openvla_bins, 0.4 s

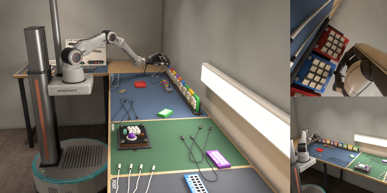R 222 -301 2345, 88 20 -44, 48 -42 77, 0, tips 23 52 155, 28 76 156, 9 64 89, -15 62 79, -31 60 71. Base. Camera 659, 1 -94 -35

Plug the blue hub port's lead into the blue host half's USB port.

128 128 128 129 138 130 0 128 128 128 128 127 127 128 128 128 128 128 128 128 128 128 128 128 128
